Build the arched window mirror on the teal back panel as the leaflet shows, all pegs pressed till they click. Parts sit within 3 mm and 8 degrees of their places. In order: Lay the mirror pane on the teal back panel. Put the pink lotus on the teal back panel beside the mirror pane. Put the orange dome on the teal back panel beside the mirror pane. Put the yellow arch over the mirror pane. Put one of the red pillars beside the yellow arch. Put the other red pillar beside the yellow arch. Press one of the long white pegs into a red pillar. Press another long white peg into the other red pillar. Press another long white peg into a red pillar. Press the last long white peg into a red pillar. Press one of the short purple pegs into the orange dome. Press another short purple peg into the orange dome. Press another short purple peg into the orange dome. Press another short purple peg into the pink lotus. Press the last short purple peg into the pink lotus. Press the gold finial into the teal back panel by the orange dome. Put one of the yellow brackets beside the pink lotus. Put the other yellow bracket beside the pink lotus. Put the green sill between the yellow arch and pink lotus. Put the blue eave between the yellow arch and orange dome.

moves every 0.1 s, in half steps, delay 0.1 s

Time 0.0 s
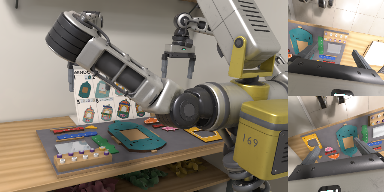C514 R536548517500600500411500455110e607506521 L460555469500600500411500455110e463509398

hold
R500494500 L500494500
R500480500e500482500 L500480500e500482500
R500464500e500464500 L500464500e500464500
R500454500e500454500 L500454500e500454500
R500454500e500456500 L500454500e500456500
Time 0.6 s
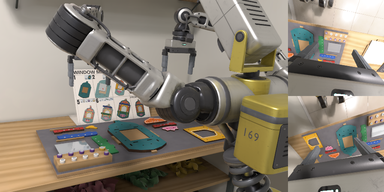C514 R536543517500600500411500455110e607502521 L460549469500600500411500455110e464505398

R500462500e500458500 L500462500e500458500
R500478500e501472503 L500478500e498472499
hold
hold
hold
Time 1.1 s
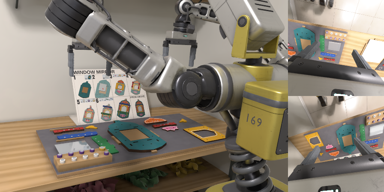C514 R536536517500600500411500455110e607494522 L460542469500600500411500455110e463496398

hold
hold
B504500501
B515500503
B530500506
B543500509
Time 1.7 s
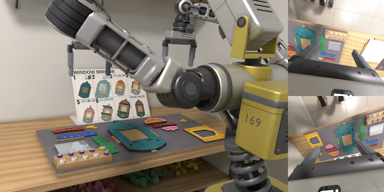C514 R535536518500600500411500455110e606494524 L459542470500600501411500455110e462496399

B553501512
B557501513
B556501512
B549500511
B538500508
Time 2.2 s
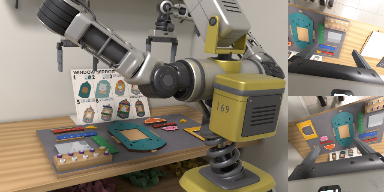C514 R518536541500600500413500451110e589494549 L444542490500600500413500451110e451497418

B523500505
hold
hold
hold
hold
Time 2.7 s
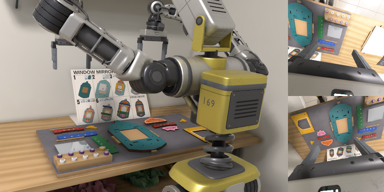C514 R512536550500600500414500450110e582494559 L439542497500600500414500450110e446496426

hold
hold
hold
hold
L496502498500498500500
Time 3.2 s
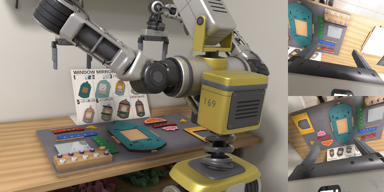C514 R512536550500600500414500450110e582494559 L438542497500600500414500450110e446496426

L492502492500492500500
L486504486502486501500
L480508481502480501500e501508481
L476512475502474501500e504508476
L471516471502470501500e501514470
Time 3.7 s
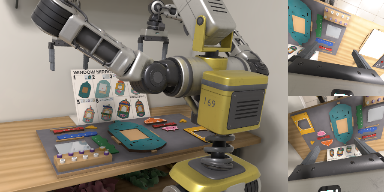C514 R512536550500600500414500450110e582494559 L435544494500600501420501440110e446498422

L469520466503464499500e500522468
L466526462503460497500e499528465
L467532460503456497500e500532463
L470538462502454496500e499534465
L474546463502452494500e497544466
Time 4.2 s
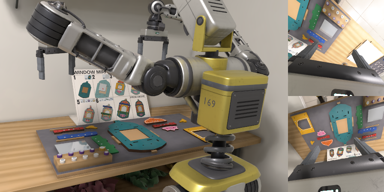C514 R512536550500600500414500450110e582494559 L426551484501600504447504415110e446506413

L479554467501452492500e495548470
L485560474501454492500e495550476
L491562481499454491500e492554482
L497566490499456491500e491554490
L504568502497460490500e488556497
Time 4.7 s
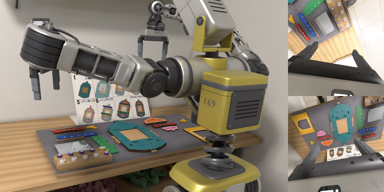C514 R512536550500600500414500450110e582494559 L422566477506600507489508401110e444520406

L513568512497462490500e485560505
L518566520497464490500e484556513
L521562528495468491500e485548522
L525556534493472495500
L528550537493476497500
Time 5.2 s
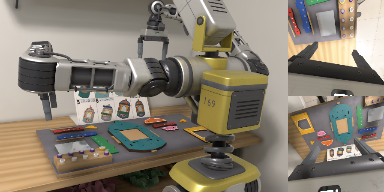C514 R512536550500600500414500450110e582494559 L426583482512599507522504403110e440535411

Re500500500 L529544540494478500500e484532534
L527538539495480502500e485520537
L527532544494482504500e483514543
L526528541494486504500e484510543
L522520535495488507500e488506534
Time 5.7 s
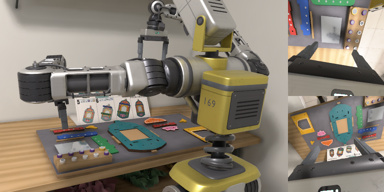C514 R512536550500600500414500450110e582494559 L433593492511599504538499408110e437540419

L518516529495488507500e489502537
L515512526495490507500e491498533
L512508522497492507500e493498527
L510506517499494508500e495498522
L505504513498494506500e496496516
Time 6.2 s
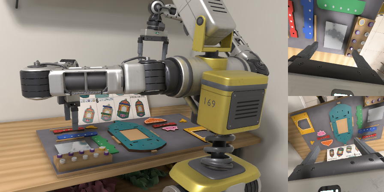C514 R512536550500600500414500450110e582494559 L438597500505600500548498412110e434541428

L503502510498496504500
L502500505
hold
hold
hold
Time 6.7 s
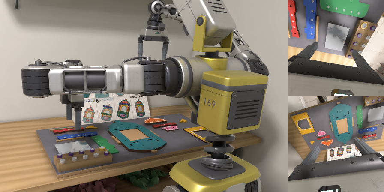C514 R512536550500600500414500450110e582494559 L439598502501600499550498414110e433540431

hold
R508512506500508500500 L500514500
R518528514500518500460 L500530500499500502494
R532550528500534500460 L500550500
R545566538500546500460 L500564500
R554578542500554500479 L500560500
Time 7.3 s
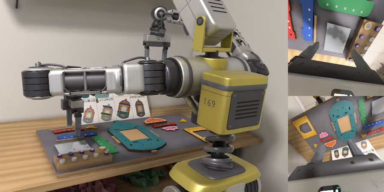C514 R518546555500600500404500471055e589497563 L439607502501600499550498414104e433543432

R555580544500556500500e560522522 L500544500
R555582544500556500500e555522518 L500526500
R553580544500556500500e554526516 L500514500
R555582544500556500500e550530514 L500506500
R555582544500556500500
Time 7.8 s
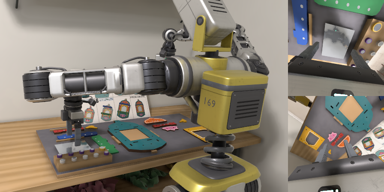C514 R533568567500600500403500523049e604504568 L439614502501600499550499414104e434545432

R555580544500556500500
R553580544500556500500
R554580542500554500500
R552576541500552500500
R542562535500544500500
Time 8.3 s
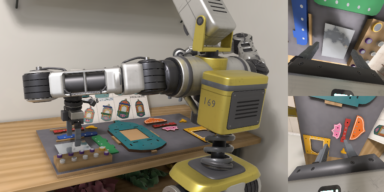C514 R546587578500600500423500564049e614512570 L439614502501600499550499414104e434545432

R531544526500532500500e513514501
R517528516501518498500
R510514508502510501500
hold
R502500501500502500500
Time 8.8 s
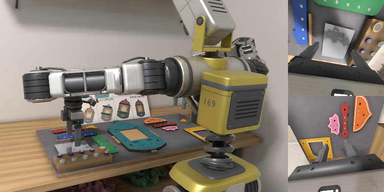C514 R552597583500600500439500579049e618517571 L439614502501600499550499414104e434545432

hold
hold
R500500500 L500512500
L500522500502500501500
L500530500
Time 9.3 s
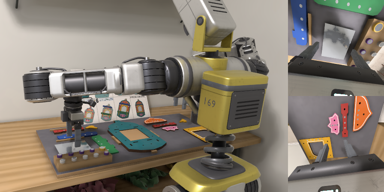C514 R552596583500600500439500579049e619517571 L439617502500600499550499413104e434545432

L501530498503500499500
L501524498
L500514500
hold
L500502500500500500487
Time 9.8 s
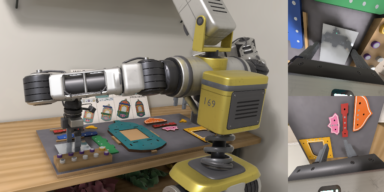C514 R552596583500600500439500579049e619517571 L439622502501600500550500413104e434547433

hold
hold
L501500498500500500493
L501496498
L500480500
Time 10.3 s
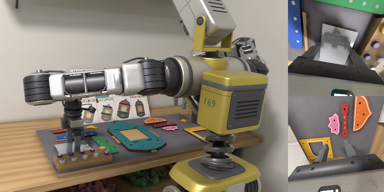C514 R552596583500600500439500579049e619517571 L439622502501600501550500413095e434547433

L501460503500500500504
L510440508500506500500
L519432517500516500500
L542454530500532500500e495492533
L563480547500548500500e494502556
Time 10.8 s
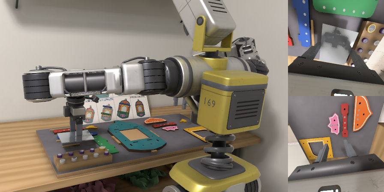C514 R552596583500600500439500579049e619517571 L441609504501600501543500410095e434544432

L577496555499558502500e496512572
L580500559500562500500e501510582
L582500559500562500500e506514585
L581498561502562501500e512512587
L582500559500562500500
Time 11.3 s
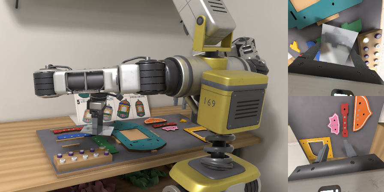C514 R552596583500600500439500579049e619516571 L464608521500600500483500401095e434547456

L581500561501562498500
L582500559501562498500
L582498559500562500500
L582498559502562501500
L578502558502560501500e546496582
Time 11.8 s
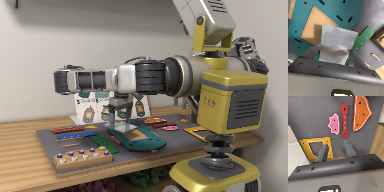C514 R552596583500600500439500579049e619516571 L484608536500600500436500423095e440549476

L565516548500550500500
L548532537500536500500
L527546520501520498500
L510550506501508498500
L500540500
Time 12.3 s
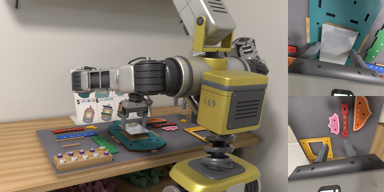C514 R552596583500600500439500579049e619517571 L497617546500600500414500450095e451553491

L500524500
L500510500
hold
hold
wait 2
L501504498499500502500
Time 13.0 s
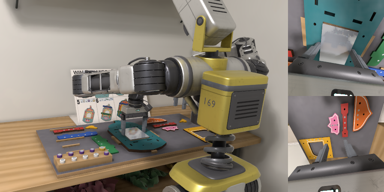C514 R552596583500600500439500579049e619517571 L497620546500600500414500450095e451555491

L502506496
L502506496
hold
L501502498
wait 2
L501502498497502501500
L502500496
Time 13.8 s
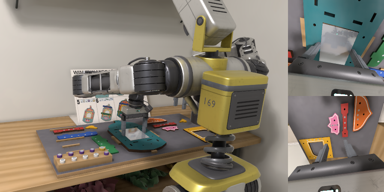C514 R552596583500600500439500579049e619517571 L497621546500600500414500449095e451556491

L502502496
hold
hold
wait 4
L501504498499500502510
L501504498499500502507
